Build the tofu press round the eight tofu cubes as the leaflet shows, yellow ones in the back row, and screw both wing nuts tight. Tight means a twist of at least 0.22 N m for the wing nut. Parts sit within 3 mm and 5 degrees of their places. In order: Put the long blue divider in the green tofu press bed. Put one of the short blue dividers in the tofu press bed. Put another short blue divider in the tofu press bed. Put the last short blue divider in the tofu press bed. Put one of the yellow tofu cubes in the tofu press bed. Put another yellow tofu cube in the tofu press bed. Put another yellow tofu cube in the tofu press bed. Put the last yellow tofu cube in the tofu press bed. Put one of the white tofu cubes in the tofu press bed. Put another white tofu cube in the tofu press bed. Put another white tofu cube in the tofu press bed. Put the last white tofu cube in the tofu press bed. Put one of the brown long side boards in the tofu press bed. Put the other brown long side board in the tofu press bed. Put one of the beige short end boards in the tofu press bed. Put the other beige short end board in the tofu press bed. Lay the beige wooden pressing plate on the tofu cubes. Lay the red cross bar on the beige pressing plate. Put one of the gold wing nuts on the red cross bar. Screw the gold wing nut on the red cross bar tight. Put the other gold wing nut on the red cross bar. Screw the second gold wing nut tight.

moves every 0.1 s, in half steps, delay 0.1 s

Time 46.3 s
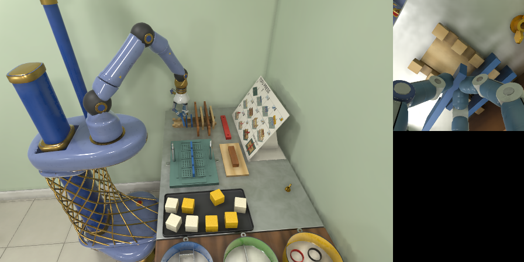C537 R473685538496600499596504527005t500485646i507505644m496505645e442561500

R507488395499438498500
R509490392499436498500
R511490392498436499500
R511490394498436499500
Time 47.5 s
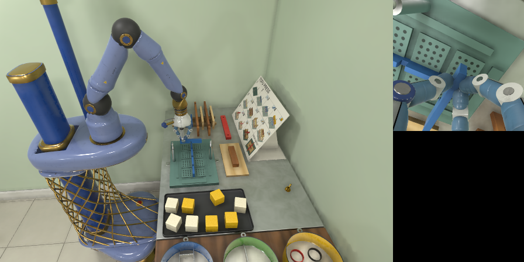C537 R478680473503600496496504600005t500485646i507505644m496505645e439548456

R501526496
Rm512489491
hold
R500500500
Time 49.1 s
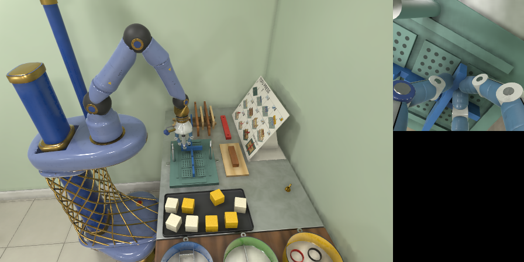C537 R479689471502599490495510599004t500485646i507505644m496505645e446554460

R500510500
R500510500
R500508500
R500506500
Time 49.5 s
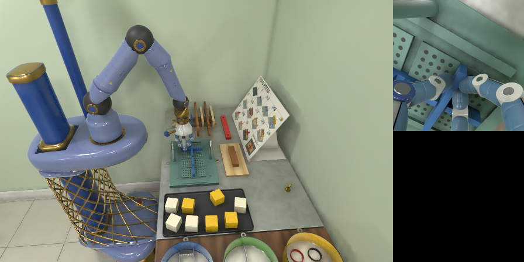C537 R479691471502599490495510599004t500485646i507505644m496505645e448555460

hold
R500500500
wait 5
Rt500512494i490494494m510491492
Rt500505498i496497498m504496497
Rt500499500i501500500m499500500
Ri501500500m499500500
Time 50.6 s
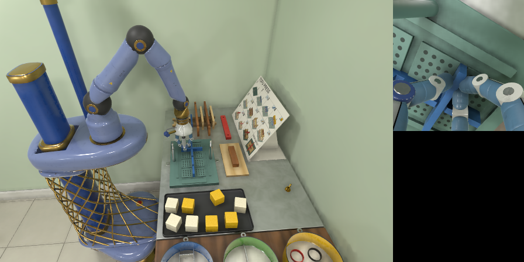C537 R479692471502599490495510599005t500485646i507505644m495505645e448555461

Rt500498500i502501500m499501500
Rt500498500i502501500m498501500
Rt500497500i503501500m497502500
Ri502501500m496502500
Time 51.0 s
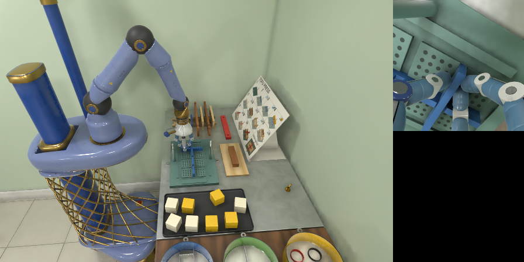C537 R479692471502599490495510599010t500482647i509506645m494506646e448555461

Ri502501500m495502500
Rt500501500i503502501m493502501
Ri504502502
Rm495501501
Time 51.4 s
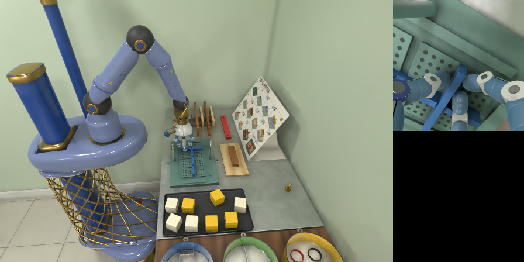C537 R479692471502599490495510599017t500481647i512508645m488509646e448555461

hold
hold
Ri501500500m498500500
R500494500
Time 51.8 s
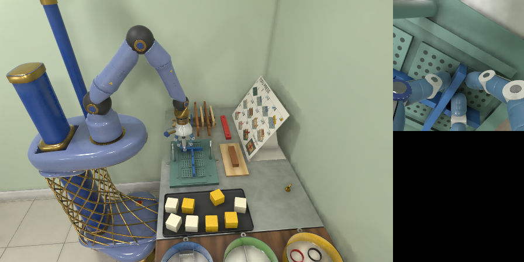C537 R479692471502599490495510599020t500481647i515509646m485509646e448555461

R500476500
R500460506500504500500t500499500i502501500m498501500
R500456533502520499500m499501500
R500466564504538499500
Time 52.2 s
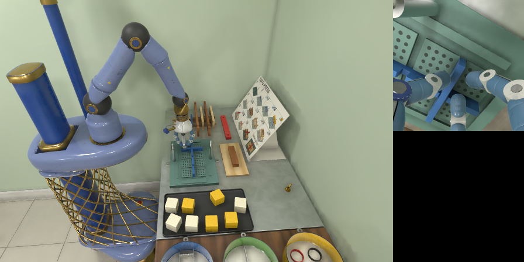C537 R479687472502599490496510599021t500481647i516509646m483509646e445553460

R501480591504552499500
R499492606504560501500
R499496612506564500500
R499498614506566498500
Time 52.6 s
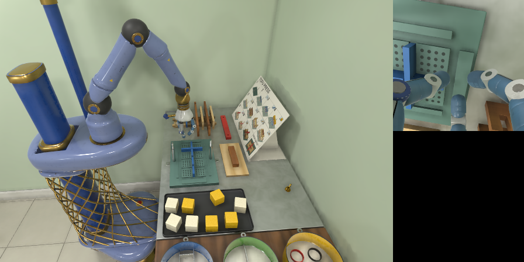C537 R479682492499600492535508593024t500481647i517510646m483510646e443551468

R501496614504566499500
R501496612504564501500
R501496612506564500500
R500496610504566501500
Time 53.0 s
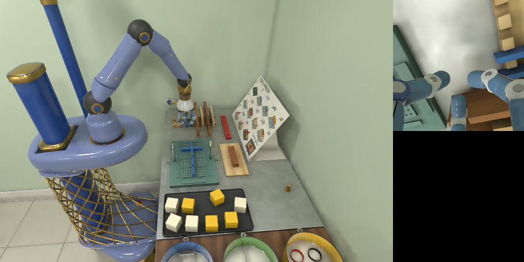C537 R479682515497600495574505567024t500481647i517510646m483510646e444555482

R501496612504566501500
R500498610502564501500
R499500604502560501500
R499506591502552501500
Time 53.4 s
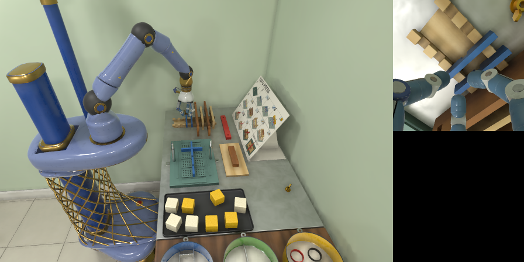C537 R479681538495600498596505526024t500481647i517510646m483510646e443560495

R500522556502532501500
R501532520502514499500
R502524501
hold
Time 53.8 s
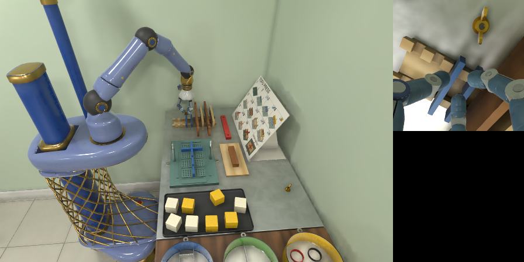C537 R479685549494600500600506506024t500481647i517510646m483510646e444566504

hold
hold
R499516498500498500500
R499532498498498501500
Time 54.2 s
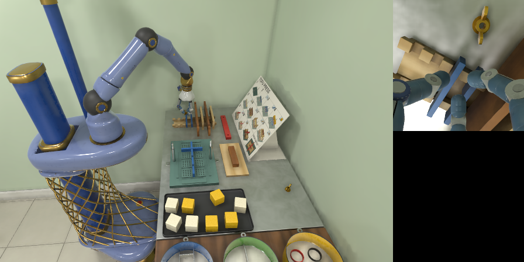C537 R479686548495600500600505506024t500481647i517510646m483510646e444567504

R500536500
R500532500
R499518498
hold
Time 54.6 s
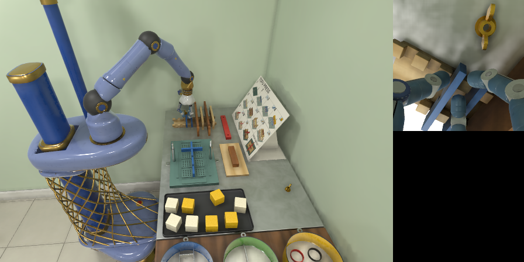C537 R479693548494600499600506507024t500481647i517510646m483510646e446571506

hold
Rt500504500i498499500m502499500
R500500500t500506500i496498500m504498500
hold
Rt500506500i496497500m504498500
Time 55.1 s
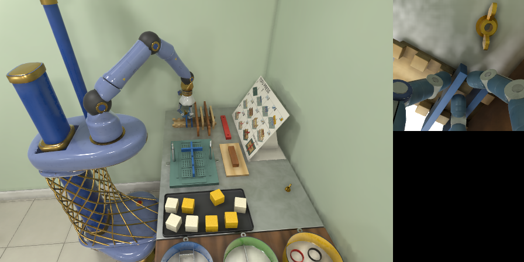C537 R479694548494600499600506507020t500483647i516509647m484509646e446571507

Rt500501499i496497500m504497500
Ri496497500m500499500
Rt500500499i495496500
Rt500504498i497498498m503498498
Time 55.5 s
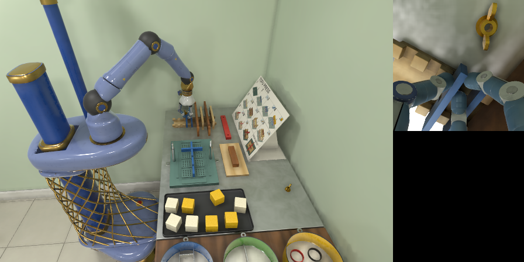C537 R479694548494600499600506507014t500485647i513508647m487508647e446571507

Rt500509496i492495495m510494495
Rt500514493i487492491m516491491
Rt500515493i486490491m515490491
Ri488491491
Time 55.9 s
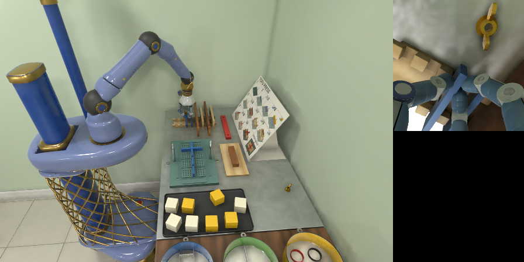C537 R479694548494600499600506507007t500486646i507507645m492507645e446571507

Ri489491492
hold
hold
R500476500
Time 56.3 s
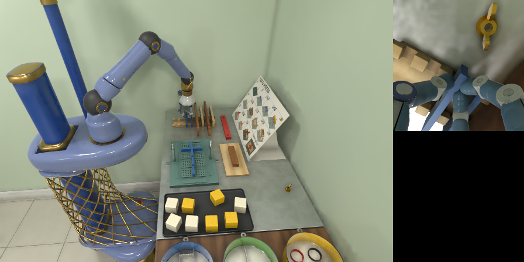C537 R479694548494600499600506507005t500487646i506507644m494507644e446571507

R500448500
R499420498
R501408489500504500500
R508416461498518501500
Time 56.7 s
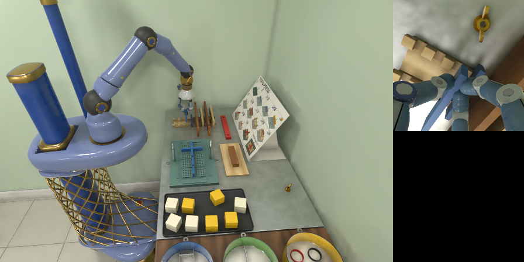C537 R479682548495600500600505507005t500487646i506507644m494507644e443566504

R515438430498534501500
R519466408500546500500
R522488395501550502500i490490493
R521498391499552502500
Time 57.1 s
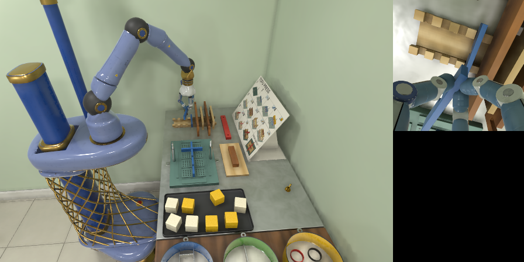C537 R482671533495600501598505481005t500487646i506507644m494507644e438555494

R523500391499552502500
R523500391499552502500
R523500391499552502500
R521500391499552502500i491490493m509490494
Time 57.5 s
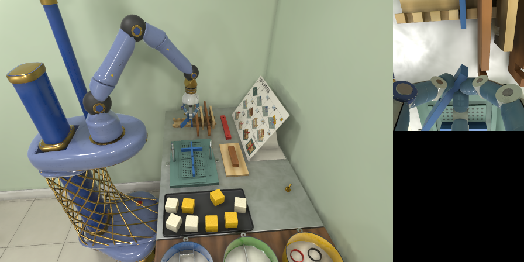C537 R486671513494600503587506450005t500487646i506507645m494507644e438551485

R521500393498552501500
R523500391498552501500
R523500391499552502500i489491492m510491492
R521500391499552502500
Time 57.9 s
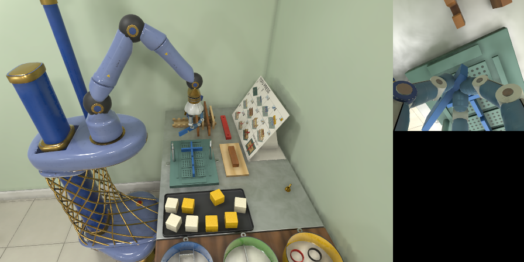C537 R491671488495600505558507419005t500487647i506506645m494506644e438550477

R521500393499552502500
R521500393499552502500
R522506395499550502500e522512459
R517532417501540502500
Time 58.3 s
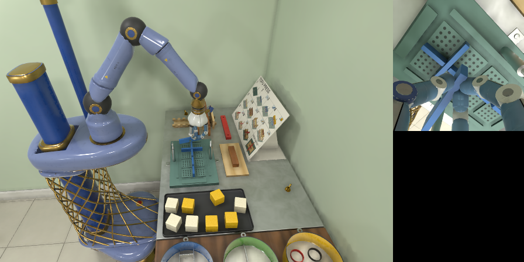C537 R496671465495600506524507403005t500487647i506506645m494506644e441550470

R512558443500528500500
R505564472498514501500
R502552491
R500530500
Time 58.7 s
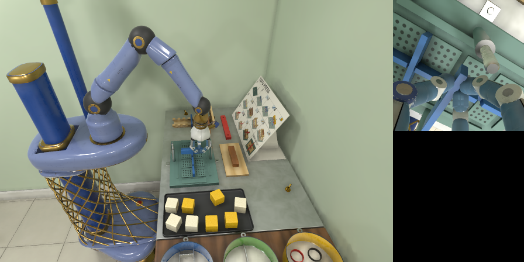C537 R498682455495600507507507400005t500487647i506506645m494506644e449556464

hold
hold
hold
R500502500
R499506502501498498500
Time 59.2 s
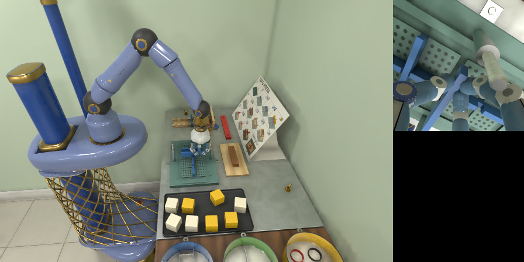C537 R498684455495600507507507400005t500487647i506506645m494506644e451558464

R499510502
R499510502
R500510500
R500510500
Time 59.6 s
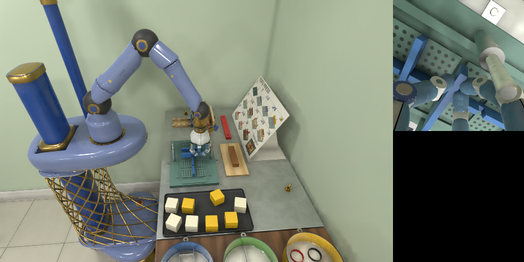C537 R498686455496600507508508401005t500487647i506506645m494506644e452559463

R500510500
R500510500
R500510500
R500510500
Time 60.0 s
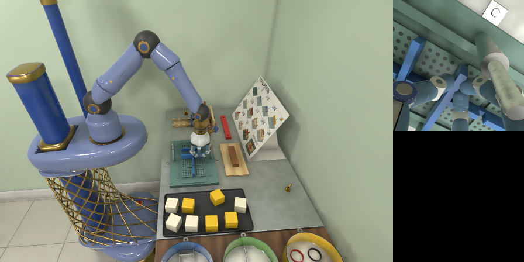C537 R498688455496600507508508401005t500487647i506506645m494506644e453560463

R500510500
R500510500
R500510500
hold
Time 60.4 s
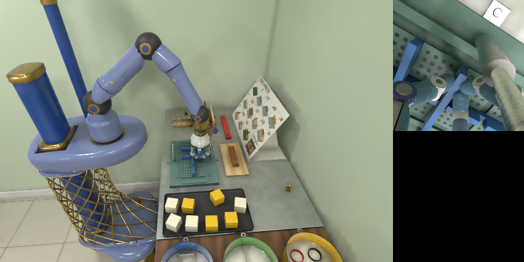C537 R498691455496600507508508401005t500487647i506506645m494506644e455562463

hold
hold
Rt500507497i495495497m505496497
Rt500499500i499500500m501500500
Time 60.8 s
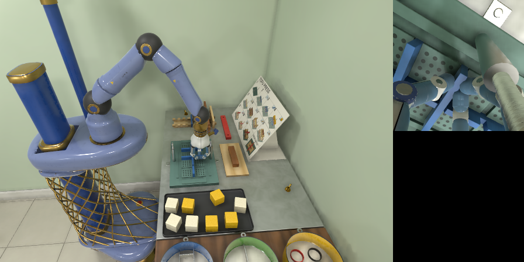C537 R498691456496600507508508401005t500487647i506506645m494506644e455562463

Ri501500500m499500500
Rt500499500i501501500m499501500
Rt500499499i502501499m498501499
R498502501t500498500i503501500m497501500
Rt500497500i504501500m496501500
R500500500i503501500m497501500
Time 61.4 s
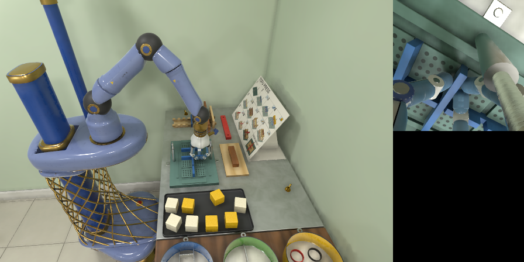C537 R498692456496600507508508401010t500484647i508508645m492508644e455562463

Rt500499500i501501500m499501500
Ri503501501m498500501
Ri504500502m496500502
hold
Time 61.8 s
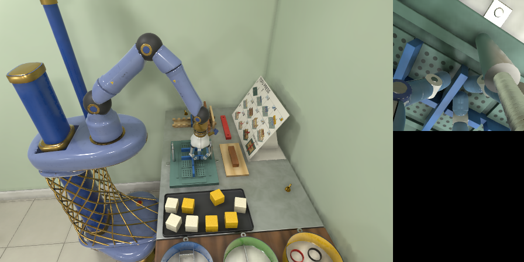C537 R498692456496600507508508401015t500482647i511509645m489509644e455562463

Ri503500501m496500502
hold
hold
R500478500i501500500
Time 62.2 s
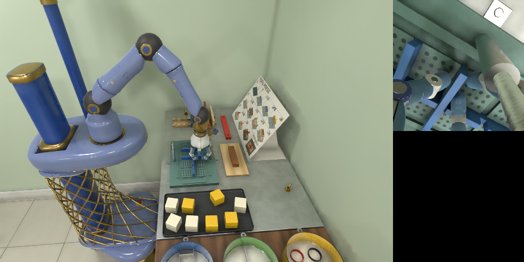C537 R498692456496600507508508401020t500482647i515509647m485509647e455562463

R498454501t500498500i502501500m498501500
R486434508500494500500
R470432520499484498500
R446454545498466494500
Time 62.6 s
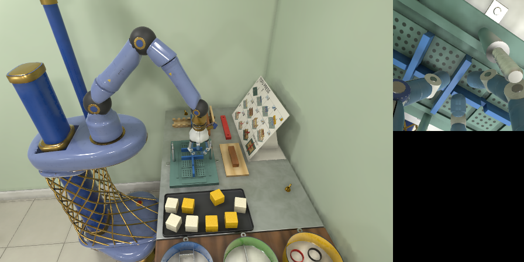C537 R496682457497600507511508401023t500480647i517510647m483509647e450557464

R430482570498452494500
R447498597498446494500
R476500612498446494500
R494500619497446495500
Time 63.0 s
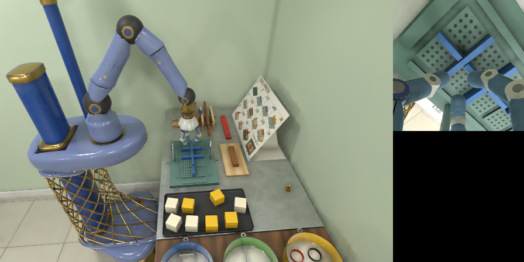C537 R485678472500600505543505410024t500480647i517510647m483510647e439549468

R499500620496446493500
R501500620496446493500
R503500619498448494500
R505498619498448494500
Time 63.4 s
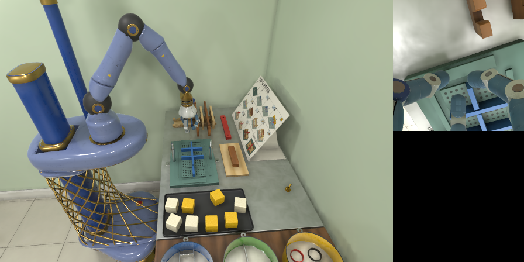C537 R485678497503600502574500433024t500480647i517510647m483510647e437549480

R503498619497448495500
R501498620496448493500
R501500620496448493500
R503500619495448495500
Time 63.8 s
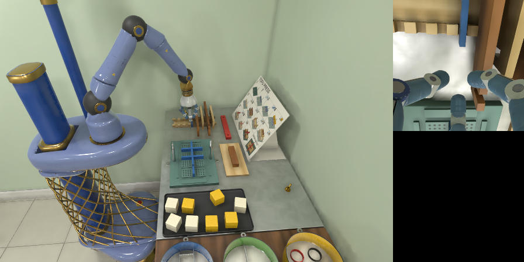C537 R486678522506600501594495466024t500480647i517510647m483510647e437553491

R504502617495448495500
R503514605497454495500
R500528585497464495500
R500538548499480496500
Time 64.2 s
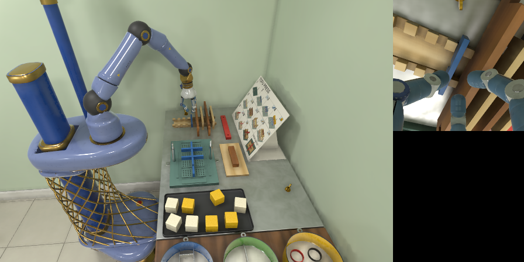C537 R486680545509600499600491500024t500480647i517510647m483510647e438560503

R500540516499492498500
R500526500
hold
R499502498
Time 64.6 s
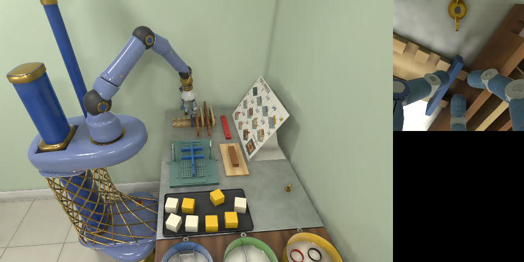C537 R486686549510600499599490507024t500480647i517510647m483510647e440566508

hold
hold
hold
R501514498502500501500
R501530496
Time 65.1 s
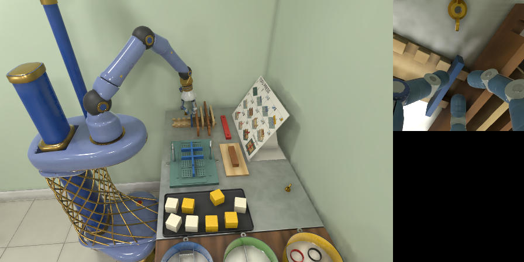C537 R486686549510600499599490506024t500480647i517510647m483510647e440566508

R501536498501500502500
R500530500
R500518500
hold
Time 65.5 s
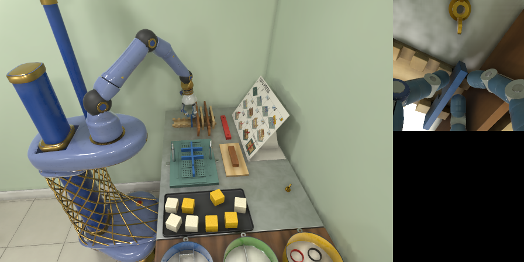C537 R487693548509600500599491506024t500480647i517510647m483510647e443570509

hold
R500502500t500503500i498499500m503499500
Rt500505500i496497500m505497500
Rt500505500
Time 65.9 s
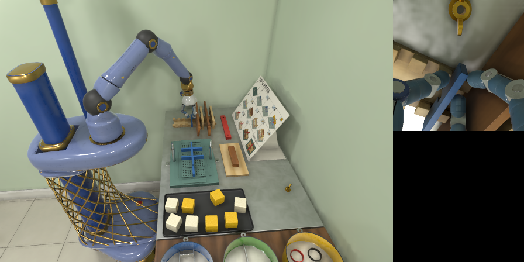C537 R487694548509600500599491506024t500480647i517510647m483510647e443571510

Rt500505500i496497500m505497500
Rt500505500i495498500m505497500
Rt500500499i495497500m506497500
Rt500499499i500500499m506496499
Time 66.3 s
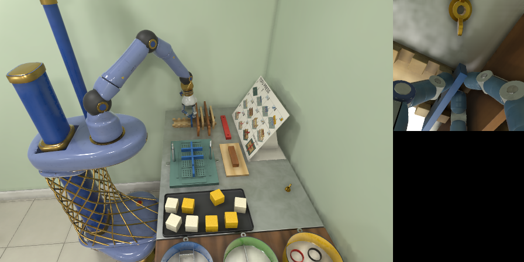C537 R487694548509600500599491506014t500485647i513508647m488508648e443571510

Ri501500499m507495498
Rt500502500i498498499m503497498
Rt500507498i491494496m508494495
Rt500512495i485491492m514491490
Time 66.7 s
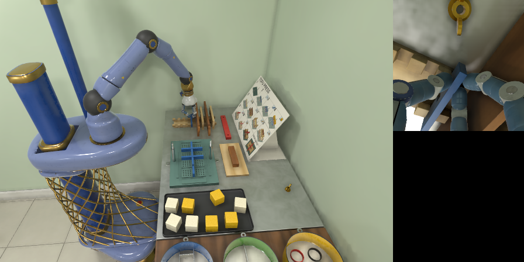C537 R487694548509600500599491506011t500484646i512507646m492506648e443571510

Rt500514493i483490490m517489488
Rt500514493i488491492m514489490
Rm513489491
hold
Rm512489491
hold
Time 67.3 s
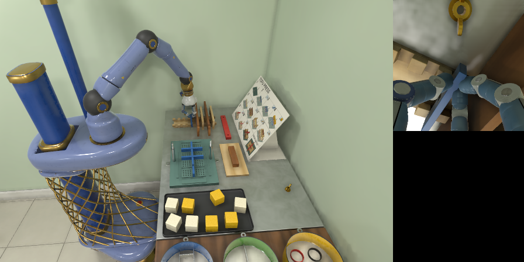C537 R487694548509600500599491506004t500485646i507505645m495505646e443571510

R500496500
R500476500
R499452498
R501424496
R502410485501504502500t500514493i490491493m511488491
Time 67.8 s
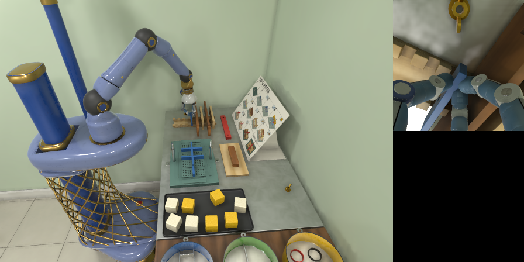C537 R487689548509600500599491506004t500485646i507505645m495505646e441568508

R505422455503518503500
R510448421503534503500
R513476399503542505500
R513492393503544505500
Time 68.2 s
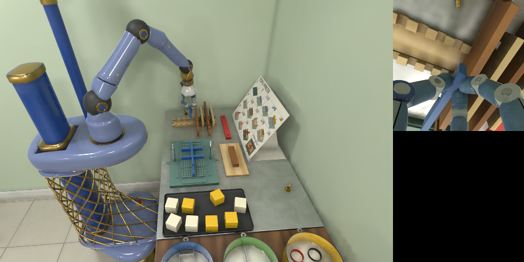C537 R488674540508600501600492494004t500485647i507505645m495505646e437557499

R514500391503546505500t500515492m510487491
R513500391503546505500
R512500389503544505500
R514498389503544505500t500514493i487492491m514491489
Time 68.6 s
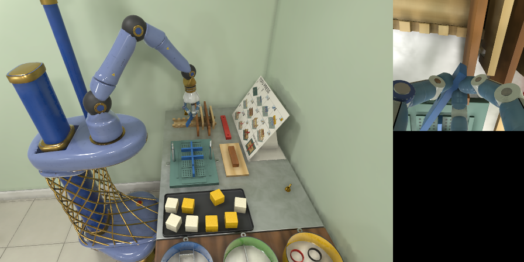C537 R490673517505600502592496462004t500485646i507505645m495504646e437552489

R514500391502546506500
R514500391502546506500
R513500391502544506500
R512500389502544506500
